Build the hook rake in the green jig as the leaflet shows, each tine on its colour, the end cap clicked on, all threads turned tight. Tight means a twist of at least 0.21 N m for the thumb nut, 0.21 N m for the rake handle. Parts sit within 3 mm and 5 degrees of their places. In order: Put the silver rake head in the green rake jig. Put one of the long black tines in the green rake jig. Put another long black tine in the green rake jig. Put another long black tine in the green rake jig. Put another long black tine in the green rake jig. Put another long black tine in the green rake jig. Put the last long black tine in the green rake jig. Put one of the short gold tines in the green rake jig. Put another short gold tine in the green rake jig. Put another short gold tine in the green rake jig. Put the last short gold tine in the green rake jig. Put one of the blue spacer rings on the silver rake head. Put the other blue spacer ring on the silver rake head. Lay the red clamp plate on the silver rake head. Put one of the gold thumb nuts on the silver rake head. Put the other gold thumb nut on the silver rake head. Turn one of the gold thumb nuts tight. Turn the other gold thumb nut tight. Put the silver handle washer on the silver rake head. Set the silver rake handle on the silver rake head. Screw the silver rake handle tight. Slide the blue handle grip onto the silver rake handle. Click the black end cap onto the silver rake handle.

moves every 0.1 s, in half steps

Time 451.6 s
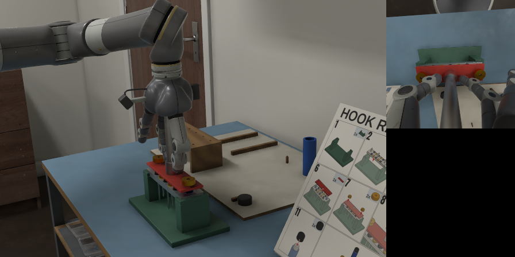C518 R482605517500600501464500593040t500467675i530624657m500530678r470624657e414552586

R497500500500404500500
R500498500498396499500
R500498500498394499500
R498500499498396499500e493438499
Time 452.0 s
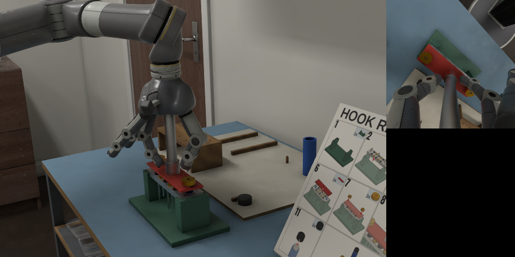C518 R481605516500600500409500541040t500467675i530624657m500530678r470624657e413538587

R500500500498396499500
R500498500500396500500e494438495
R500498500500398500500
R498500499498416499500
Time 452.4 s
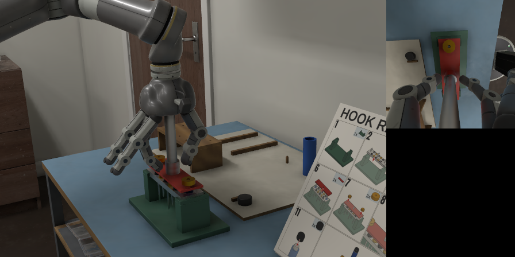C518 R481605516500600501407501463040t500467675i530624657m500530678r470624657e412523585

R500500500498440499500
R499498502500470500500
hold
hold
hold
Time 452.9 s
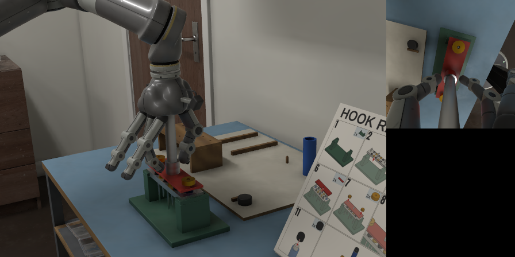C518 R481605516500600501421501438040t500467675i530624657m500530678r470624657e411518584

R501500498t500503500m500496500
Rm500495500
Rt500504500
Rt500504501m500495500
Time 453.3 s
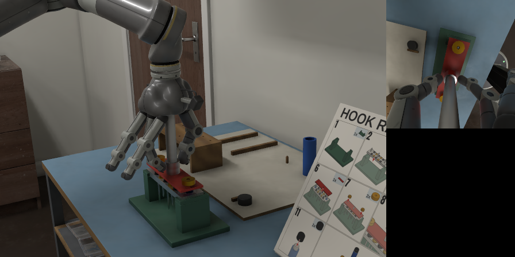C518 R481605516500600501421501439032t500470675i530624657m500526678r470624657e412518584

Rm500495500
Rt500504500
Rt500505500m500499500
Rt500505498i500499501m500492497r500499501
Rt500514495i500494505m500478491r500495505
R500500500500508500500t500523490i500493506m500465483r500493506
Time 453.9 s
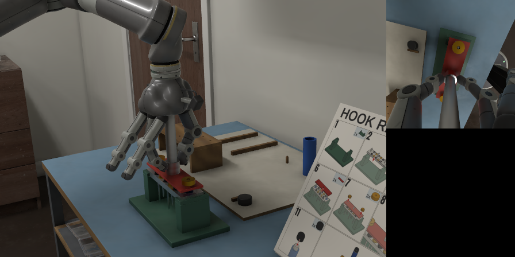C518 R481605516500600501421501439025t500474676i530623658m500522678r470624658e412518584

R500500500500518500500t500524490i500492506m500463482r500493506
R500498500500524500500t500525490i500492506m500463482r500491507
R500498500500524500500t500524490i500492506r500493505
R500498500500518500500i500492505r500494504
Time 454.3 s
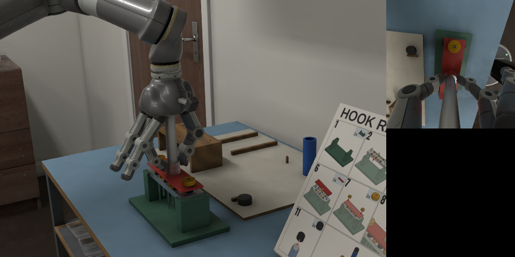C518 R481605516500600500413501451024t500475675i530613666m500522677r470611668e412521585

R501498498500512500500i500492505
R501498496500510500500i500492505
R500498497500508500500i500492505r500503498e500512503
R500498497500508500500i500492505
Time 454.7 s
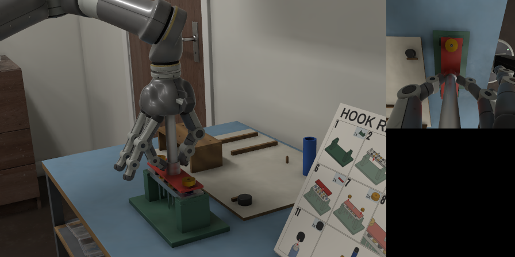C518 R481605517500600500410500457023t500475675i530605671m500521677r470604673e412523585

R501498496500510500500
R501498496500516500500
R501498496500520500500
R501498496498522499500
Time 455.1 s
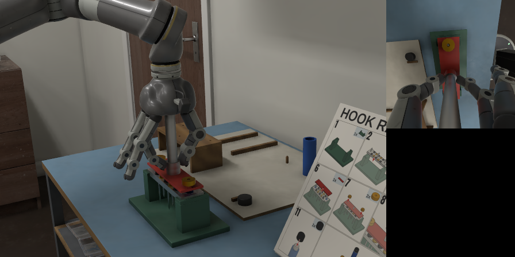C518 R481605517500600501406500467023t500475675i530598675m500521677r470605672e412525585

R501498496498524499500
R501498496500524500500
R501500496500524500500
R500500497500518500500
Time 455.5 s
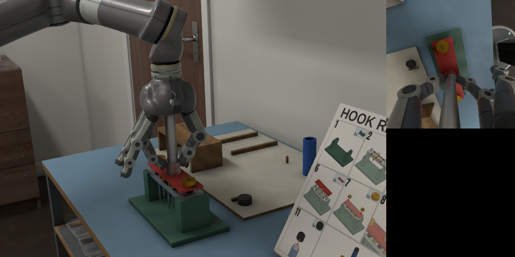C518 R481605516500600500401500484022t500475675i530598675m500520677r470605672e412528586

R501498498500512500500
R501498498500510500500
R500498500501508498500
R500498500501508498500
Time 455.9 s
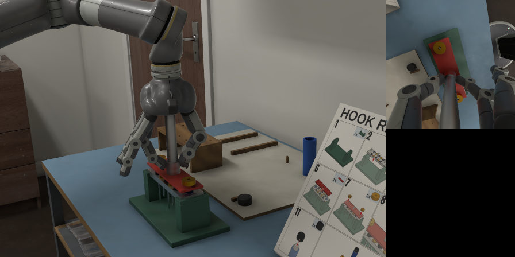C518 R481605516500600500400500490022t500475675i530598675m500520677r470606672e412529586

R500498500500510500500
R500500500500498500500
hold
hold
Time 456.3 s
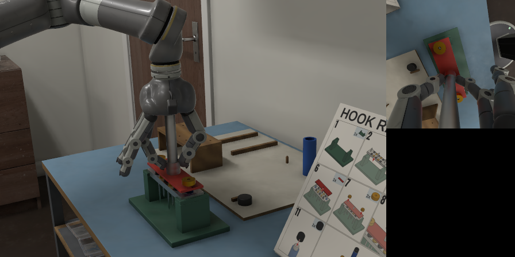C518 R481605516500600500401500490022t500475675i530598675m500520677r470606672e412529586

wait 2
Rt500512496m500481493r500501499
Rt500501500m500499500r500501500
Rt500498500m500501500
Rt500497500m500502500r500502499
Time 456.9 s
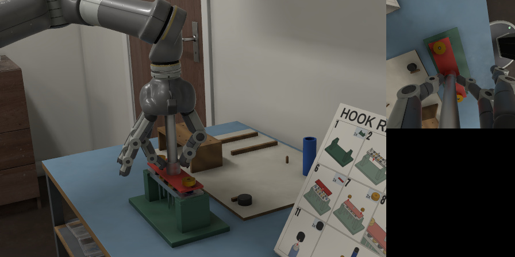C518 R481605516500600500400500491026t500473675i530598675m500523678r470605672e412529586

R500500500500500500500t500496500m500503500
Rt500494500i500507496m500507500r500506496
Ri500515491m500507500r500511492
Rt500497500i500516490r500509493
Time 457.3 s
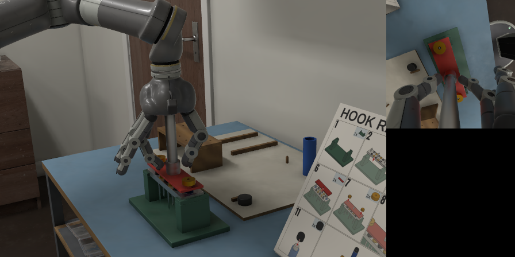C518 R481605516500600500400500490038t500468676i530608670m500529678r470612667e412529586

Ri500514490r500510493
Ri500511491r500510492
Ri500510492
Ri500508494r500506495
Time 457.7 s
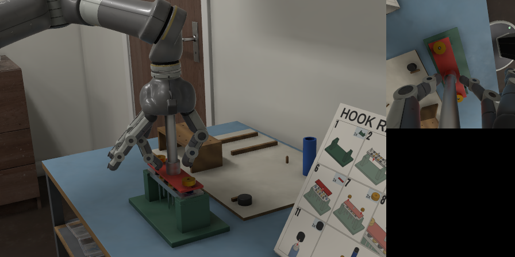C518 R481605516500600500400500490039t500468676i530622659m500530678r470623658e412529586

hold
hold
Rt500497502i500501499m500503502
Rt500484505i500502498m500517505
Rt500461506m500535505
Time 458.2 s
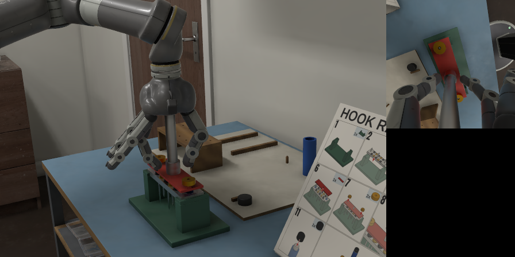C518 R481605516500600500400500490047t500464677i530623659m500535680r470624657e412529586

Rt500446500m500551500
Rt500453496m500542496
Rt500471494i500503497m500528495
Rt500486495m500512496
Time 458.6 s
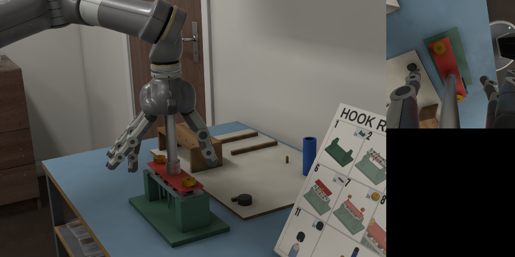C518 R481605516500600500400500490143t500416679i530623659m500582681r470624657e412529586

hold
Rt500497498m500502499
R498496512t500507499i500502498m500493500
R497488532t500511500m500488500
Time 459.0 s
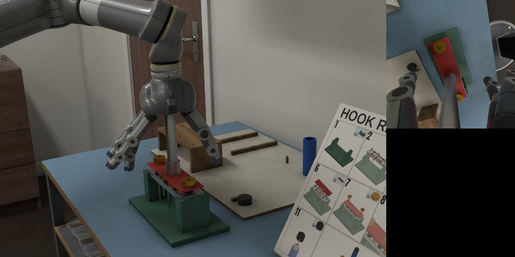C518 R481605516500600500400500491152t500408676i530622659m500590678r470624657e411529586

R497478539t500511500m500488500
R496472530t500510499m500489499
R499458514t500508499m500489499
R499434504t500507500m500489500
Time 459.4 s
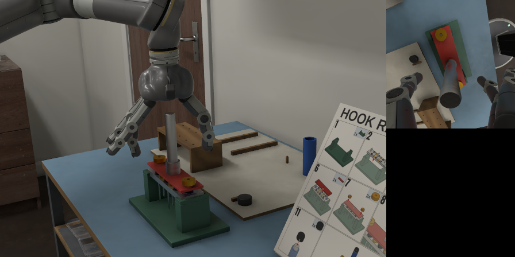C518 R481598524501600500400501490126t500423676i530621660m500572678r470625657e406525588

R502412501500494500500t500506500m500488500
R502400501501484498500t500507500m500487500
R515404507503472497500t500508500m500488500
R534414515501460496500t500508499m500488500
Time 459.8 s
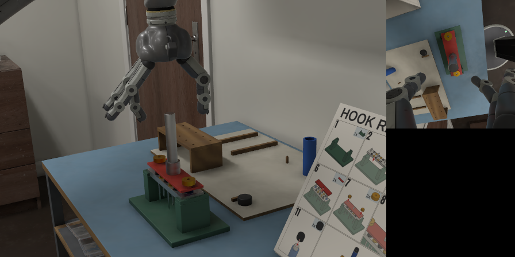C518 R482577524502600501402503478104t500430676i530621660m500558678r470625657e403508584

R558436524501450493500t500508499m500487498e510446469
R576462534501448493500t500509500m500488494e524468471
R589488540501448493500t500509500m500488488e536484472
R594508543500448490500t500510500m500487484e544498474
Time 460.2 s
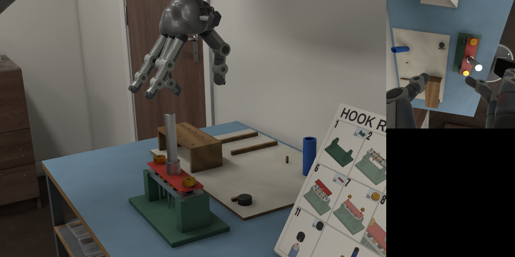C518 R495568530506600503415506447083t500438676i530621660m500544674r470625657e408500578

R594522543500450490500t500510500m500490488e546510478
R592532542500450490500t500510499m500496493e549518478
R592540542499450489500t500512492m500498498
R591544541500452487500t500512488
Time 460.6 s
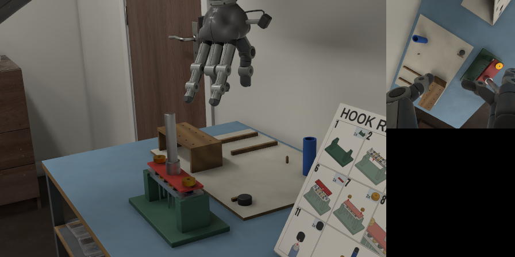C518 R519574541510599505447510416058t500451674i530621660m500533660r470625657e419503572

R588548541499452486500t500512484
R586552540497452487500t500511490m500498499
R585556539497452487500t500508499i500501499m500489496r500497502e550546477
R583560537497452487500t500498501i500503497m500500501r500500499e553552473
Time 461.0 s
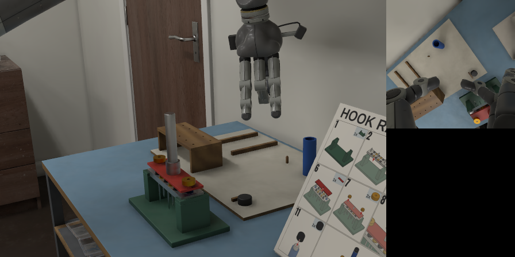C518 R538584550515599508483510402041t500466660i530621660m500530659r470624658e431511566

R580564538496452486500t500499497m500502501r500501499e550552471
R579568536497452485500t500500496e548554467
R573570534497452485500t500500499m500498499r500501500
R567570529494452485500t500505500i500500499m500488496r500493506
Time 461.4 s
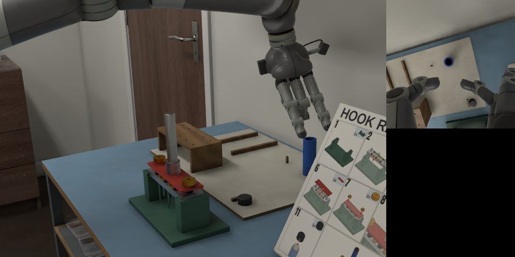C518 R555598558520597510521506402042t500465658i530620661m500531660r470625656e443523557

R550562521496458486500t500499500i500504496m500499500r500499501
R530550514497468487500t500506497i500502498m500496499r500498502
R513534506499480492500t500499499i500509492m500508502r500505496
Rm500506502r500504496
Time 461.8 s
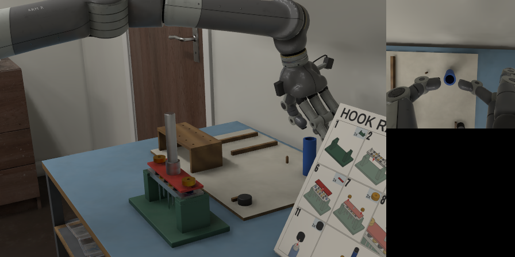C518 R563608561524596512546500411034t500468657i530619662m500526658r470622660e448531552

Ri500505496
R500502500500500500500i500503497r500503497
Ri500501499r500505496
Rr500503497
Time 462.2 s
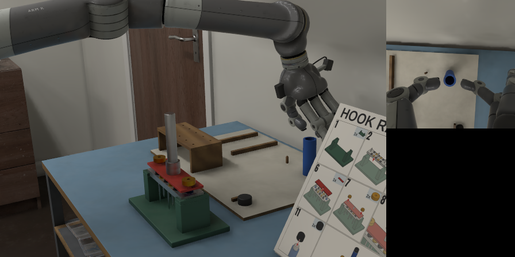C518 R563609561524596513546500411042t500466658i530624657m500531660r470622660e448531552

R498510499r500503497
R497528500
R500542500
R500546500
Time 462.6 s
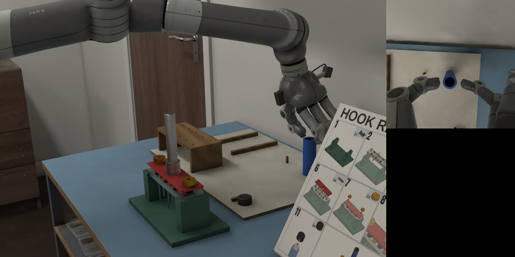C518 R563614561524596513546500411042t500466658i530625657m500531660r470625657e449533552

R500544500
R499546502
R499544502e496528505
R499542502
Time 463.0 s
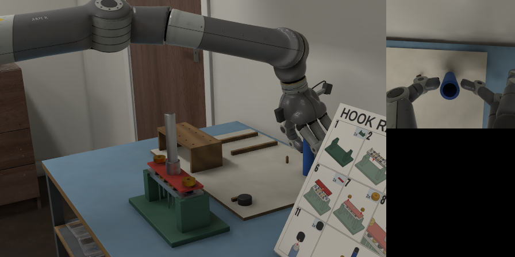C518 R563624561524596513546500411042t500466658i530625657m500532660r470625657e449539551

R500536503
R500526500
R501516498
R500506500
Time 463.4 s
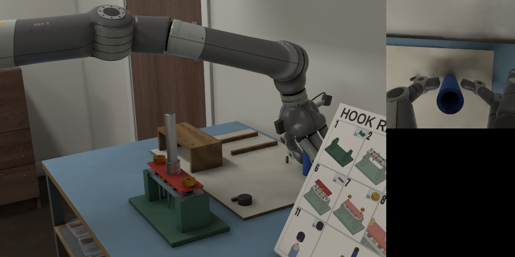C518 R563631561524596513546500411042t500466658i530625657m500532660r470625657e450543551

hold
hold
Rt500505500m500496500
Rt500506500m500495500
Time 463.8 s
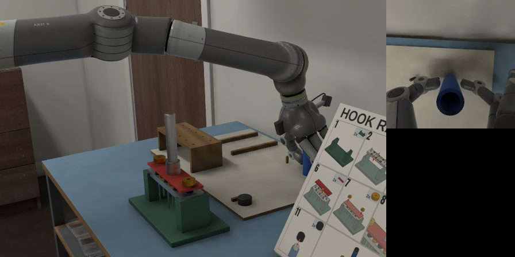C518 R563631561524596513546500411039t500467658i530625657m500530660r470625657e450543551

Rm500495500
Rt500504500m500495500
Rt500503500m500495500
Rm500495500
Rt500498500m500499500
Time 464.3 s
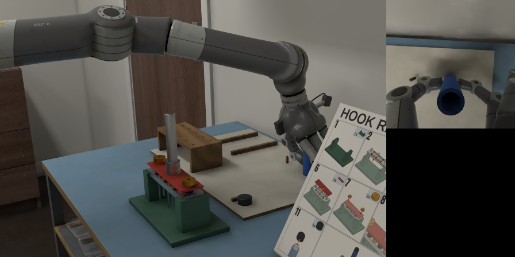C518 R563631561524596513546500411029t500472658i530625657m500524661r470625657e450543551

Rt500500499i500498502m500497498r500498502
Rt500502498i500494505m500494496r500493506
Rt500504498i500493506m500493496
Ri500492506r500492506
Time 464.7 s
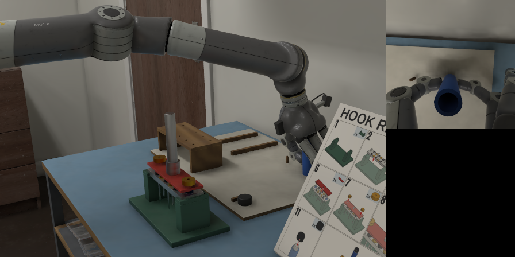C518 R563631561524596513546500411028t500472657i530620661m500523659r470619662e450543551

Rt500505498i500492506m500493498r500492506
Rt500505499i500492506r500492506
Ri500492505r500492505
Ri500492505r500492505
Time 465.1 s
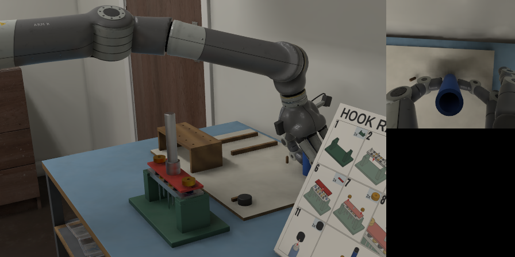C518 R563631561524596513546500411027t500472657i530610668m500523660r470609669e450543551

R500498500i500492505r500492505
R500490500i500492505r500492505
R500480500i500492505r500492505
R500476500
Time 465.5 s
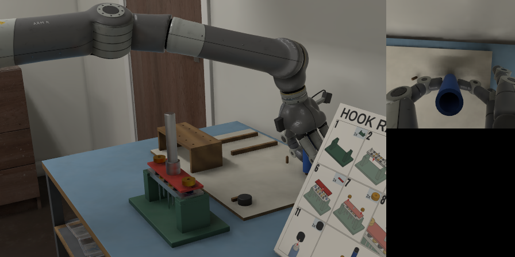C518 R563628561524596513546500411027t500472657i530601674m500523660r470600674e450542551

R498476499
R494474498
R485470493
R467458481
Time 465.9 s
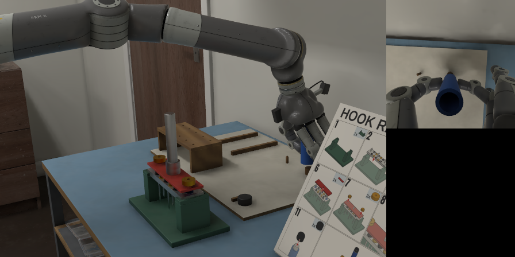C518 R561622560524596513546500411027t500472657i530599675m500523660r470598675e448537554

R446448468
R431440461e447424549
R423438458
R420438455
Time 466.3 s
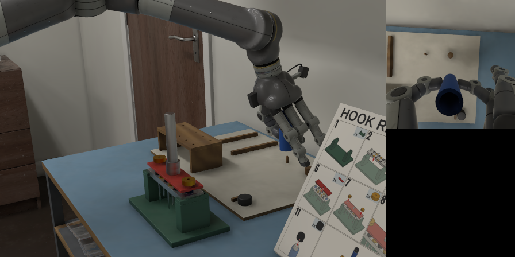C518 R545609552525596513546500411027t500472657i530599675m500523660r470598675e436519564

R420438452
R420440452
R420440455e446430510
R420442455e445436507
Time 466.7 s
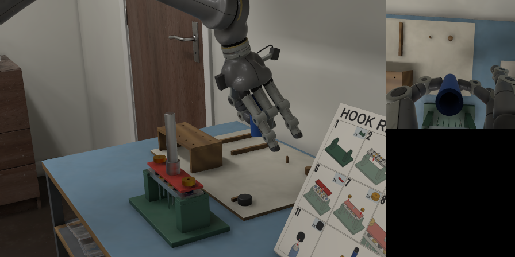C518 R527596541526596513546500411027t500472657i530599675m500523660r470598675e424501567

R419442454
R418442451
R418442451
R418444451e440438485
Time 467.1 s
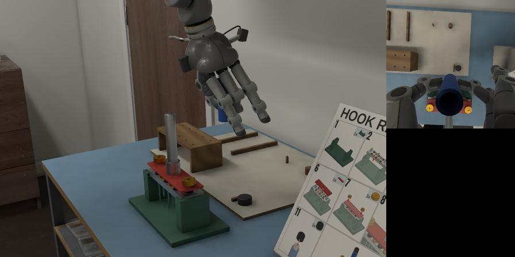C518 R509583531525596513546500411027t500472657i530599675m500523660r470598675e411485565

R417446453e439444483
R416450451e437444479
R417454450
R423464455
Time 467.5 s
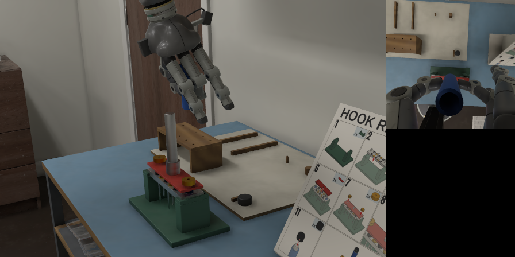C518 R491573521525596513546500411027t500472657i530599675m500523660r470598675e396473560

R434478461
R458500473
R480516486
R495514493
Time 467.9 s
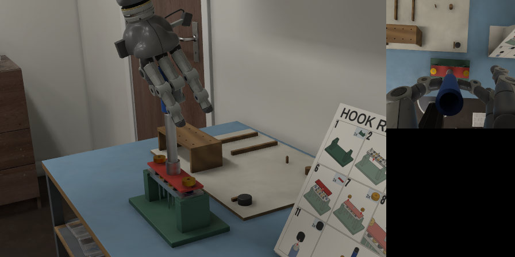C518 R482573516525596513546500411027t500472657i530599675m500523660r470598675e390468557

hold
hold
hold
R500504503
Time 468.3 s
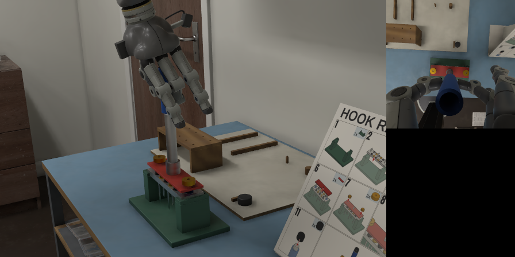C518 R482574516524596513546500411027t500472657i530599675m500523660r470598675e390468557

R499510504503500500500
R499510502
R500508500
R500506500
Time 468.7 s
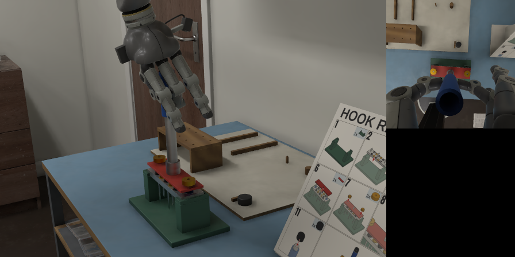C518 R482576516524596514546501411027t500472657i530599675m500523660r470598675e391468557

hold
hold
hold
R500520500
R500540500
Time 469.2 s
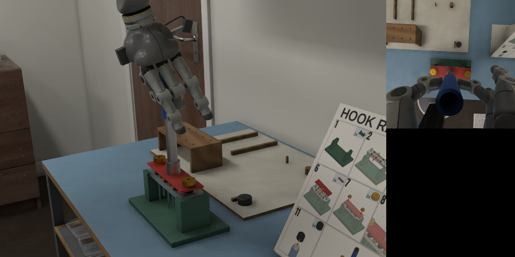C518 R482578516524596514546501411027t500472657i530599675m500523660r470598675e392468557

R500552500e527518512
R500554500e528522513
R500556500e529520508
R498556499e529520508
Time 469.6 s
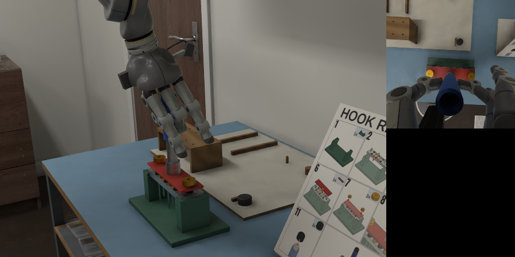C518 R482588516524596514546501411027t500472657i530599675m500523660r470598675e399473559

R498550499e526520509
R500542500e525518507
R500532500
R498522499
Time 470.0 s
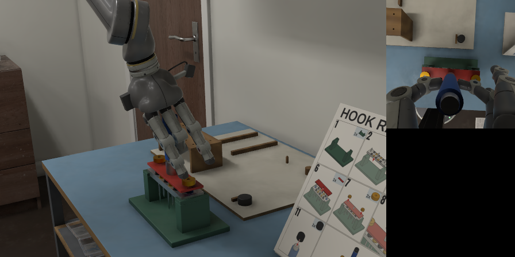C518 R482600516524596514546501411027t500472657i530599675m500523660r470598675e405477560

hold
R498502499
R500502500
hold
R500500500
hold
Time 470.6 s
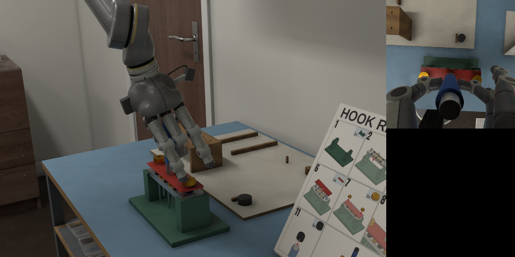C518 R482601516524596514546501411027t500472657i530599675m500523659r470598675e406477561

hold
hold
R500500500
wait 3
Rt500504498m500494498
Rt500502499m500497499
Rt500499500m500499500
Rt500498500m500501500
Rt500497500m500503500
Rt500496500m500504500
Rt500494500i500509495m500507500r500509495
Rt500496500i500515491r500515491
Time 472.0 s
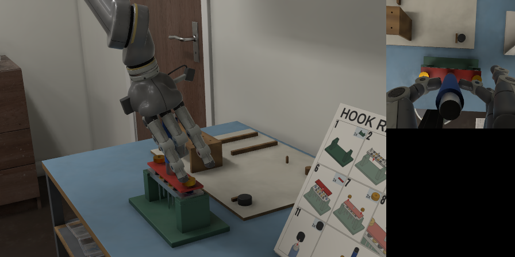C518 R482601516524596514546501411036t500468657i530600675m500528660r470600675e405477561

Ri500515490r500519487
Ri500513491r500517488
Rt500500501i500511491r500512491
R513494506i500510492r500508494
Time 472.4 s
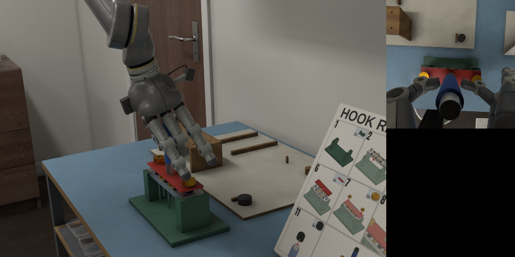C518 R482601516524596514546501411042t500466657i530619662m500531660r470621661e405477561

R531488515
R543486520498494499500r500502498
R546488517496486499500i500504496
R551492513492472501500
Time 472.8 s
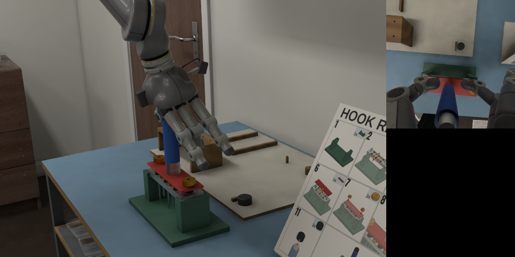C518 R489598519524596514549500413042t500466658i530623659m500531660r470624658e408479561

R564500514486460501500
R572508513486454501500i500504496
R572514513486450501500e552534491
R569518510486448501500e554538490
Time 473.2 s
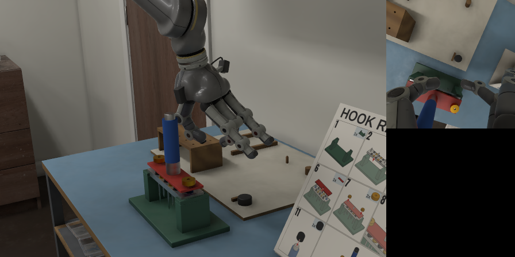C518 R506600523518598511577493437042t500466658i530621660m500532660r470625657e418485559

R566526511486450501500e554540488
R564532511489450501500e554542482
R562538510490450502500
R556544507490450502500
